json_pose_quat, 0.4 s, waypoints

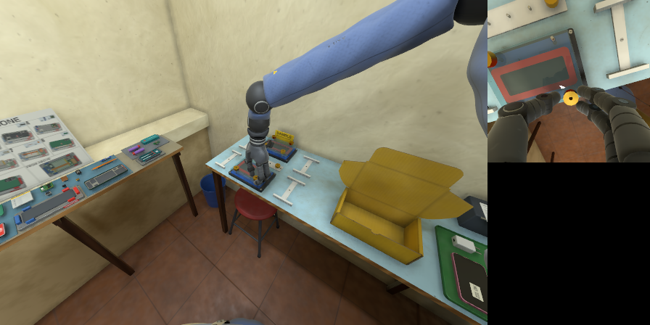R 658 19 67, 0 0 -100, -78 -63 1, 28, tips 0 -26 176, 15 24 178, -15 25 179. Base. Camera 141 7 581, 76 10 -64, 12 -99 0
{"arm": {"position": [0.658, 0.019, 0.067], "rotation": [0.003, 0.903, -0.430, -0.001], "gripper": 0.028, "thumb": [0.000, -0.026, 0.176], "index": [0.015, 0.024, 0.178], "middle": [-0.015, 0.025, 0.179]}, "base": [0.000, 0.000, 0.000]}

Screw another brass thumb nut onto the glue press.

{"arm": {"position": [0.657, 0.019, 0.067], "rotation": [-0.001, 0.999, -0.045, -0.002], "gripper": 0.029, "middle": [-0.015, 0.025, 0.178]}}
